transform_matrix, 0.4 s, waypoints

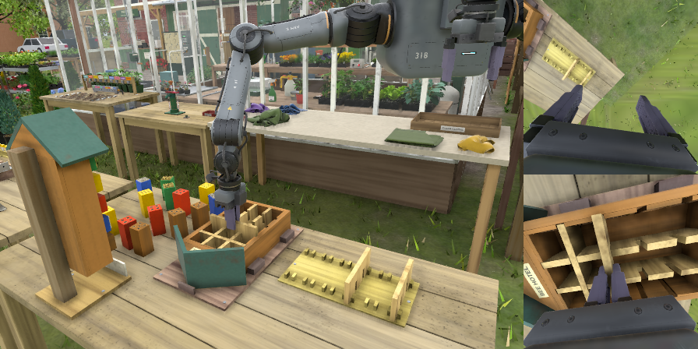R 258 -641 104, 0 0 -100, -87 50 0, 10. L 318 -40 527, 0 0 -100, 0 100 0, 94. Base. Camera 1220 -489 657, -92 -5 -38, -4 100 -5
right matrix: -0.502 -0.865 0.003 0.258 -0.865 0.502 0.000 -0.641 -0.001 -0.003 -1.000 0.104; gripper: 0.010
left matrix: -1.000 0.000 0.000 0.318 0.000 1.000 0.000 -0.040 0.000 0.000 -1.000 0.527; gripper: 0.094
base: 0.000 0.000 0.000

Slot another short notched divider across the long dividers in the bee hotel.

right matrix: -0.500 -0.866 0.002 0.257 -0.866 0.500 -0.002 -0.641 0.001 -0.003 -1.000 0.082; gripper: 0.000
